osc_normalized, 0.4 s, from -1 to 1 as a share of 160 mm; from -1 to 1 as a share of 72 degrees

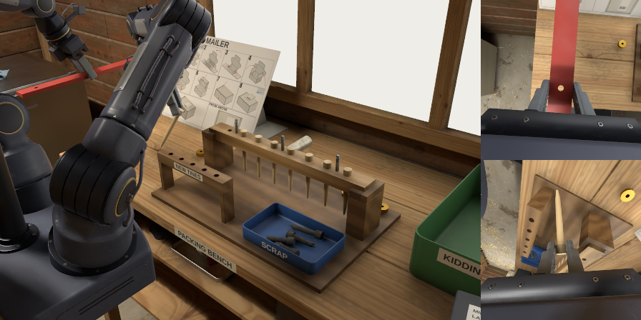R 431 38 1039, -3 -46 -89, 86 44 -25, 16. L 364 337 1093, 42 0 -91, -1 -100 0, 36. Base. Camera -239 -841 1492, 62 62 -48, 69 -72 -4

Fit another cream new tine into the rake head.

[0.398, -0.376, 0.281, -0.221, -0.233, -0.085, 0.86, 0.000, 0.000, 0.000, 0.000, 0.000, 0.000, 0.56, 0.000, 0.000, 0.000]
